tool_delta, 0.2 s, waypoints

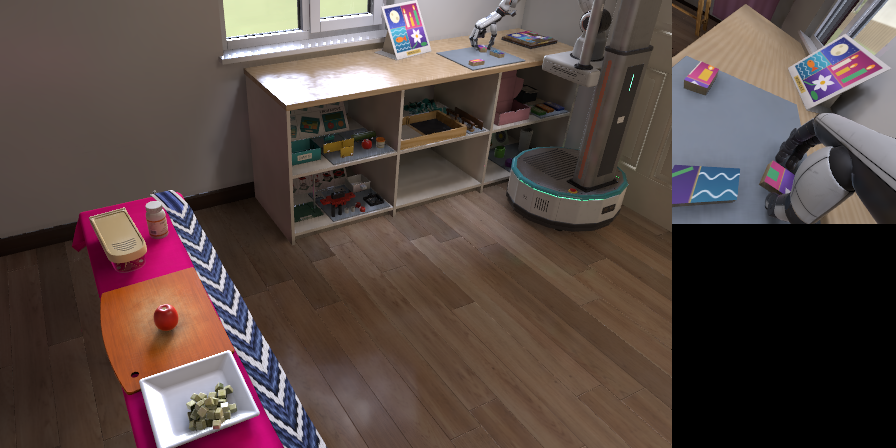R 861 970 3397, 0 100 0, -100 0 -5, 50, tips 22 31 177, 34 102 178, 8 102 177, -14 57 94, -30 55 85. Base. Camera 1005, 0 54 84, 100 -1 0

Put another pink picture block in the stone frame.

R500500500500500500498t500502500i500498500m500499500r500500500l500500500 B500500500
